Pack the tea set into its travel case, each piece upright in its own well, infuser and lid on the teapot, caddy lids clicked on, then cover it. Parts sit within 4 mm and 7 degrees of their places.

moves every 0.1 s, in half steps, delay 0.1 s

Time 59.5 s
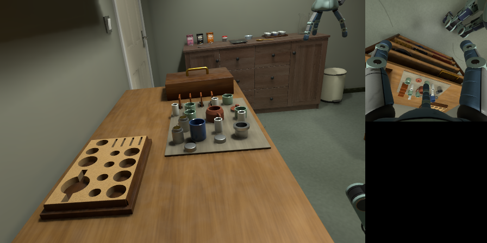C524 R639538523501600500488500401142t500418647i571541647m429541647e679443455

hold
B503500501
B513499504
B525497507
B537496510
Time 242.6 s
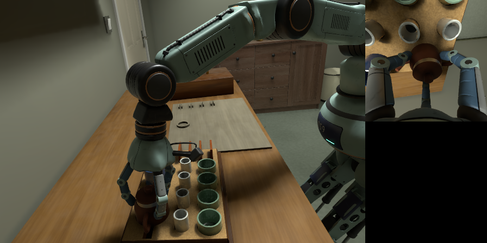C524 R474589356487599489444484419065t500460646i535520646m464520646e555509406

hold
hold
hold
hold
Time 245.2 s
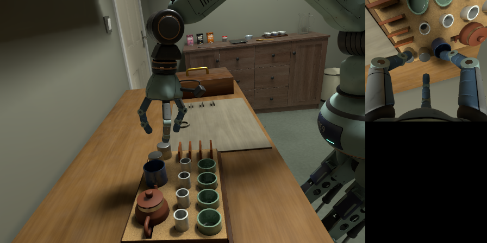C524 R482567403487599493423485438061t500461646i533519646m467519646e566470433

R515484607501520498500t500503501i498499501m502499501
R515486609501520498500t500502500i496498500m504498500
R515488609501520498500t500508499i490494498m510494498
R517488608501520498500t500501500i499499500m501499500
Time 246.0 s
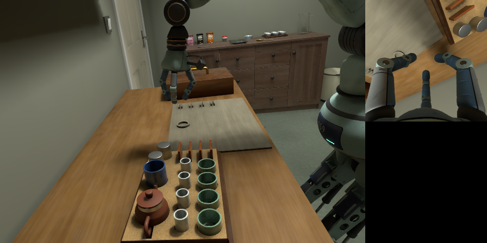C524 R489562450487599498408487464042t500470646i525514645m476514645e575460452

R517494608501520498500t500503499i497498499m504498499
R515492609503520500500t500510497i489494496m512493495
R517492608503520500500t500502499i497498499m503498499
R517494608503520500500t500506498i492495497m508495497
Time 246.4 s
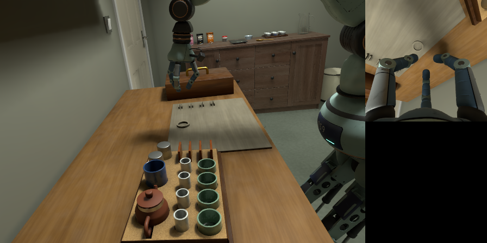C524 R493560474487599500403488478027t500476644i518511644m483510644e577459460

R515496609501522498500t500496502i506504503m493504503
R517496608500522500500m493504503
R518498609502520501500i507504503
R517498608503520500500t500498501
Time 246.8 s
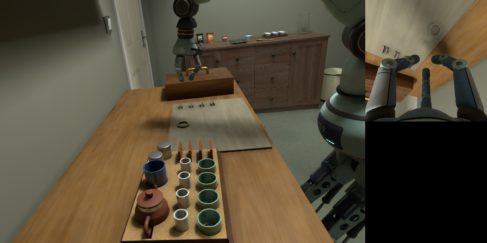C524 R497559498488599502401488494034t500474646i521513646m479512646e577461468

R518498609503520500500
R517498611502520501500
R517500611502522501500
R517500608502522501500
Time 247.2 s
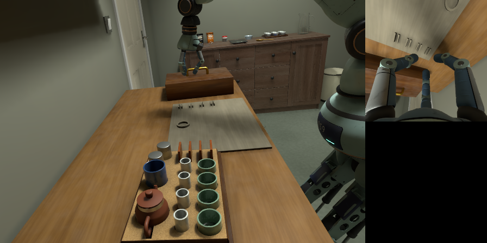C524 R500558522488599505401487509038t500473646i523513646m477513647e576465479

R517502608502520501500
R517502608502520501500
R517504608502520501500
R518504606503520503500
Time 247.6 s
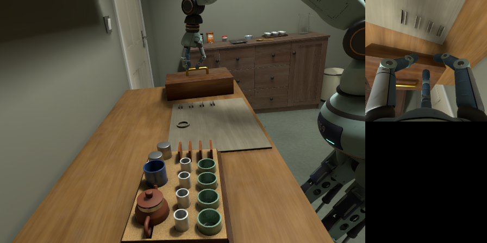C524 R504559546488599507404487525038t500473646i523513646m477513647e575472491

R518506606503520503500
R517508608502520501500
R517512608502520501500
R516514599503520503500
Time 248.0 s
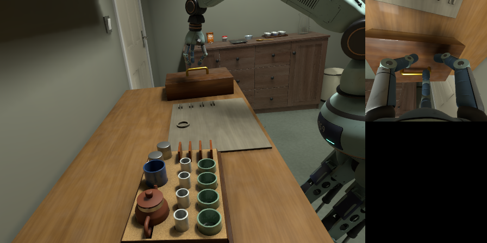C524 R508560570488599509409486539038t500473646i523513646m477513647e575486504

R515516585503516503500
R510518560502508501500
R506522539
R502514520
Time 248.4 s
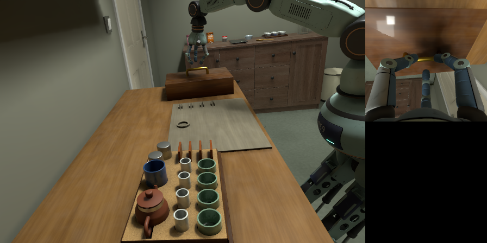C524 R511564586488599511413484547038t500473646i523513646m477513647e575500514

hold
hold
hold
hold
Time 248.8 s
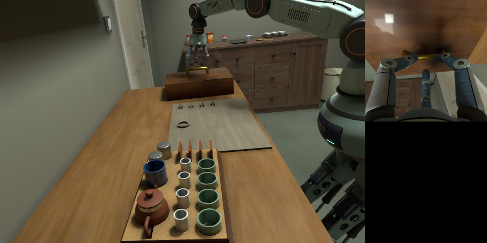C524 R511565587488599512413484547038t500473646i523513646m477513647e575501515

hold
R499508502
R497520503
R499532502
R500536500
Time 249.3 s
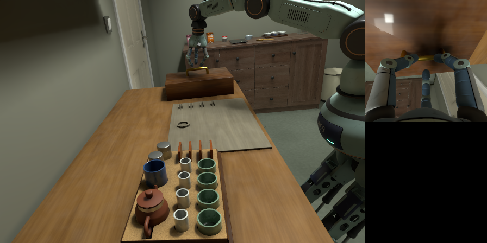C524 R511568588488599512413484547038t500473646i523513646m477513647e574502515

R500534500
R500530500500502500500t500505500i496498500m504497500
R500524500
R500518500t500505500i496498500m505497500
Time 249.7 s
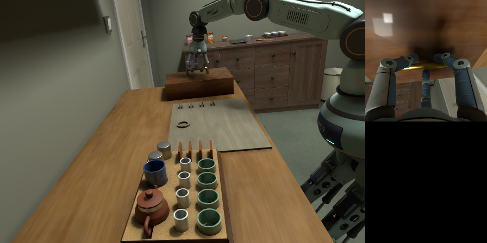C524 R511575588488599512414484548034t500475646i522513647m478512647e574504515

R500510500t500505500i496497500m505498500
Rt500505500i496497500m505498500
Rt500505500i496497500m505497500
Rt500505500i496498500m505497500
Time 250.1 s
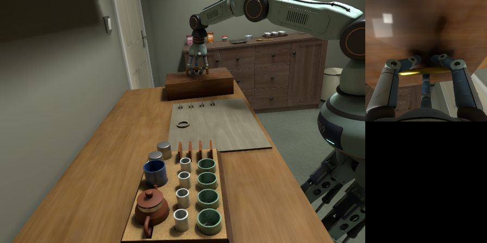C524 R511577588488599512414484548022t500481646i517510647m484510647e574504515

Rt500505500i496498500m505497500
Rt500505500i496498500m505497500
Rt500505500i496498500m505497500
Rt500505500i495497500m505497500
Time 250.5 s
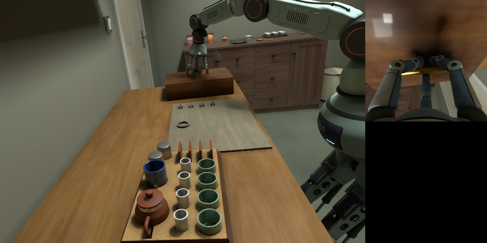C524 R511577588488599512414484548010t500488647i513507647m489506647e574504515

Rt500505500i495497500m505497499
Rt500505500i495497500m501499499
R500494497t500505500i495497500
R498482490t500503498i496498497m505497497
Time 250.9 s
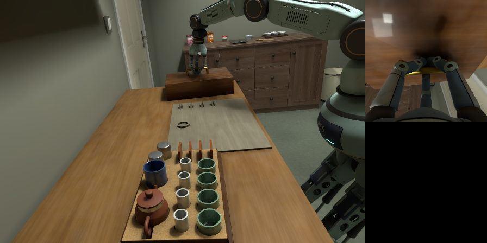C524 R511577588488599512414484548002t500493647i508505647m491505647e574504515

R496468471500496500500t500508495i489493492m515492492
R493458442500490500500t500515490i481489485m525487484
R493450418502486501500t500520486i475486479m530484477
R491454401500482500500t500521485i474485478m531483475
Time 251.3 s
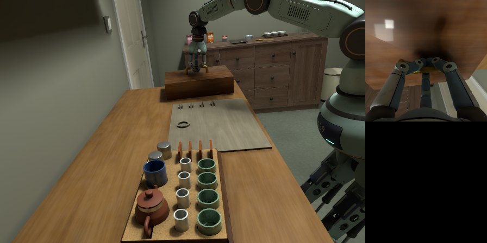C524 R509571579488599511411484544000t500494646i506503645m492504647e574489507

R491460396500478500500
R489466394500478500500
R489468392498478499500t500520487
R489470394498478499500
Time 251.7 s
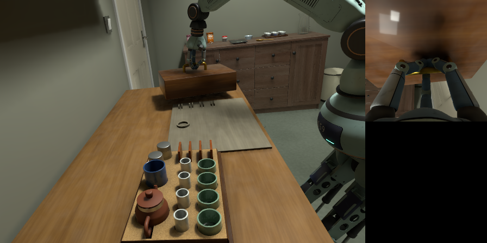C524 R507564556486599510406483529000t500495645i505504645m494504647e576473493

R488470393500476500500m528483476
R489472392500476500500
R489472392498478499500
R491474393498478499500
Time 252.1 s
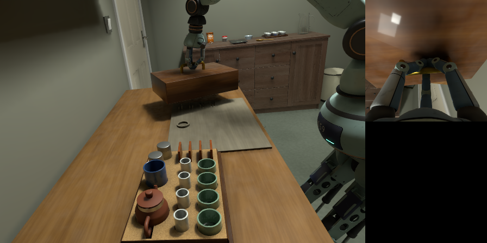C524 R505558533484599507402484512000t500495645i505504645m494504647e579463479

R491476393498478499500
R491476393500478500500
R489478394500478500500
R489478392498476499500m528484476
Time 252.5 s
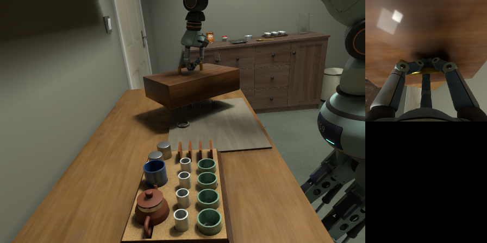C524 R502554509484599505401484495000t500495645i505504645m494504647e583456468

R489480392498476499500
R489480392499478502500
R490480390499478502500
R489480392498476499500
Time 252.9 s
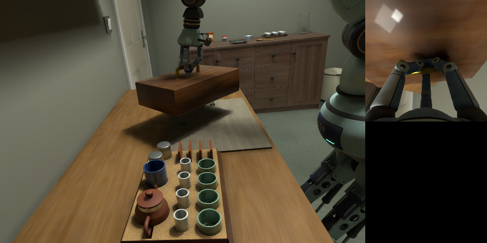C524 R500550485483599502404484478000t500495645i505504645m494504647e586453460

R489484392498476499500
R489484392499478502500
R492484391499478502500
R490486390498478499500
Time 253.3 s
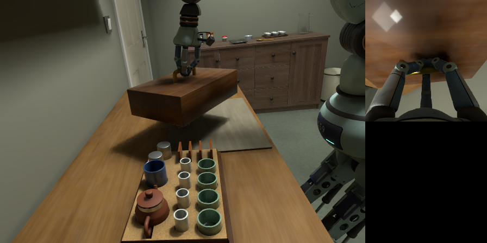C524 R497548461483599499409484462000t500495645i505504645m494504647e587452453

R489486389498476499500
R489488389500476500500
R490488390499478502500
R490490390497478500500
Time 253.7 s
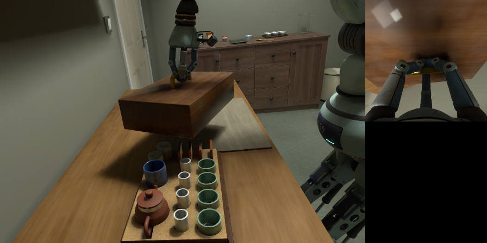C524 R495546437485599496417485447000t500495645i505504645m494504647e584453446

R491492393497476500500
R491494393499476502500
R489496392499476502500
R490500390500478500500
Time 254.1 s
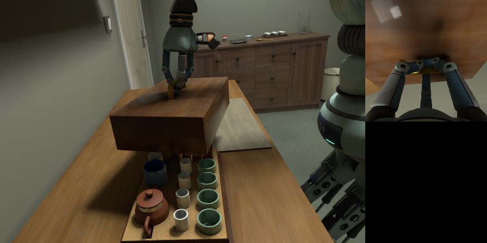C524 R492545413485599493428484433000t500495645i505504645m494504647e580457438

R489504392500478500500
R491510393497476500500
R491518401497478500500
R494526417499484502500
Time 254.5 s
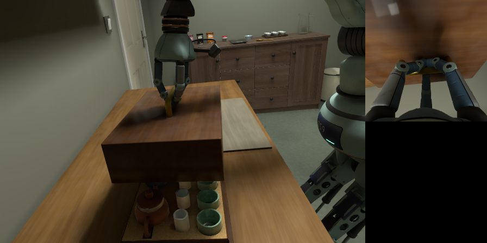C524 R490547389487599490440485421000t500495645i505504645m494504647e574464427

R495530438499490502500
R495530465
R499522486
hold
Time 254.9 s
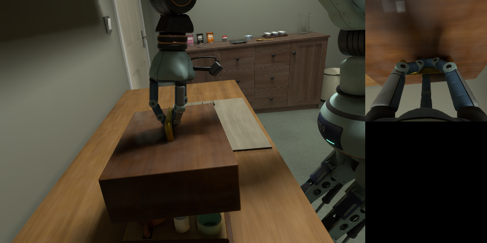C524 R489554378488599490445485418000t500495645i505504645m494504647e570470422

R502498501
hold
hold
R503500503504504501500
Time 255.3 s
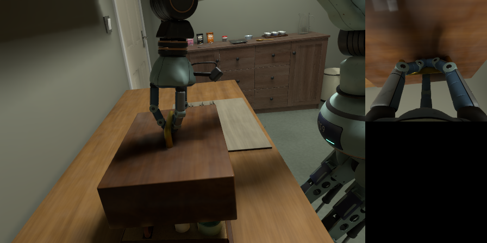C524 R489555377487599489445484418000t500495645i505504645m494504647e570470422

R504508501507508504500
R504518501506506502500
R503524500
R502524501
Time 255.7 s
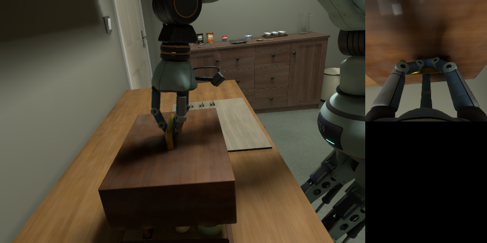C524 R489559378486599494442487419000t500495645i505504645m494504646e570471421

R502522501
R502516501
R500512500
R500506500
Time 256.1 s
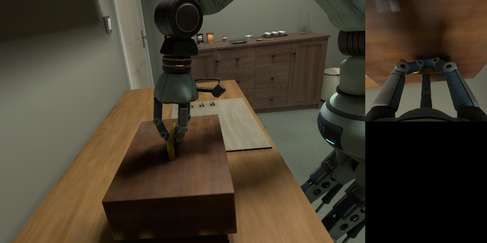C524 R489564378486599494442487419000t500495645i505504645m494504646e569472420

hold
hold
hold
hold
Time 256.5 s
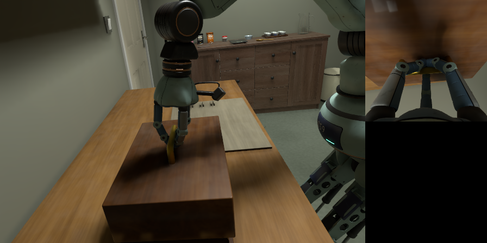C524 R489565378486599494442487419000t500495645i505504645m494504647e569472420

R503498500502500504500
R503502500502500507500
R503512500
R502520501
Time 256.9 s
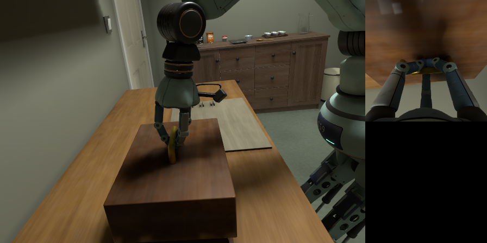C524 R489566378483598495443486419000t500495645i505504645m494504646e569472420

R500522500
R502520501
R503514500
R502510501
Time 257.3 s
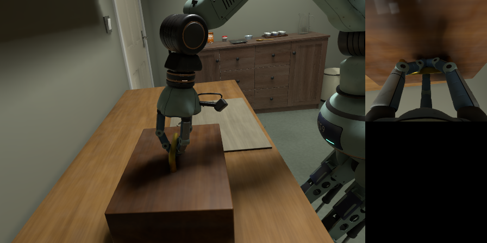C524 R489572378483598495443486419000t500495645i505504645m494504646e568474420

R500504500
hold
hold
R500502500t500509495i488492492m514491490
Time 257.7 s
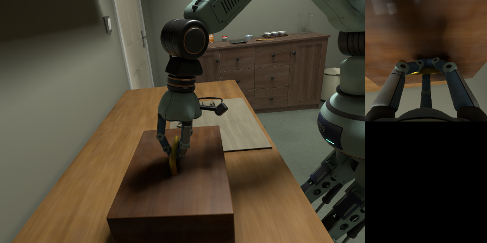C524 R489573378483598494443486419000t500495645i505504645m494504646e568474419

Rt500498501i502500501m499500500
R502500501t500486501i512506501m489506500
Rt500479501i517510501m483510500
hold
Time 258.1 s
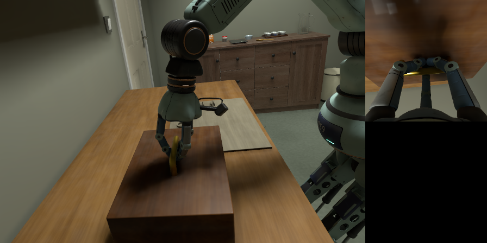C524 R489573378483598494443486419017t500483647i514508646m486508646e568474419

hold
Ri504502500
hold
R500492500t500497500i503501500m498501500
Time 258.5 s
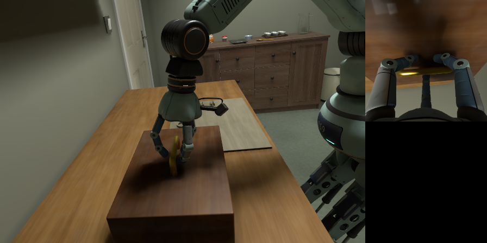C524 R489573378483598494443486419038t500473647i523513646m476514647e568474419

R500476500
R501454498t500496500i505502500m496502500
R501432498
R510420506t500495500i505503500m495503500
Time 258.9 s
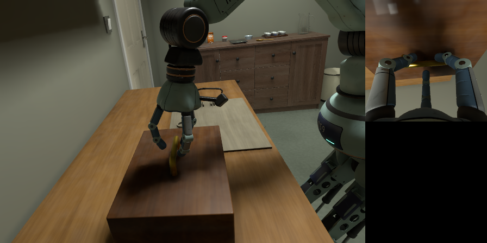C524 R490563378483598494443486419046t500469647i527515647m473515647e570471421

R527416515m497502500
R550426524t500495500i504503500m496503500
R571446533
R580462541t500496500i504503500m496502500
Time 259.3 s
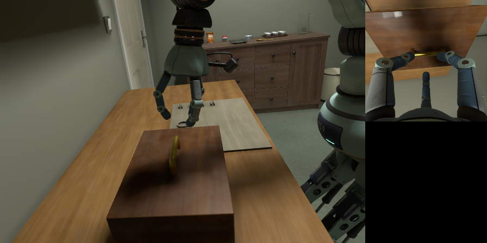C524 R500548383482598494443485419057t500463647i531518647m469518647e581458427

R580472541i503502500
R568480534t500495500i504502500m495502500
R552486525
R530492514
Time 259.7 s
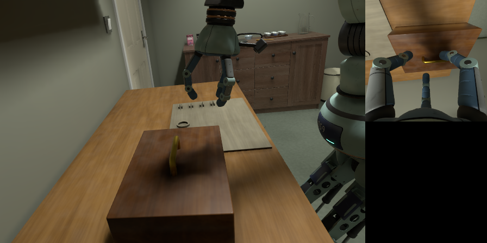C524 R515543390482598494443485419066t500459647i535520647m464520647e594449434

R513496506
hold
hold
hold
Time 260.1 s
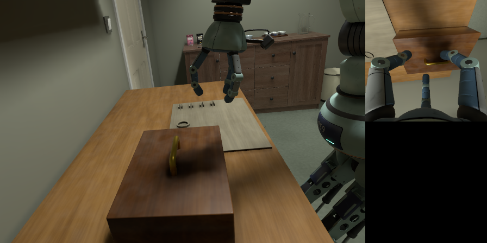C524 R517543391483598494443486419068t500458647i536521647m463521647e596448435

hold
hold
hold
hold
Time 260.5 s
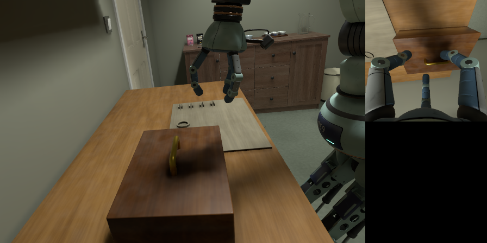C524 R516543391483598494443486419068t500458647i536521647m463521647e596448435

hold
hold
hold
hold
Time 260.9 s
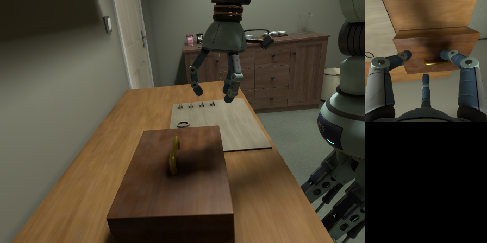C524 R516543391483598494443486419068t500458647i536521647m463521647e596448435

done
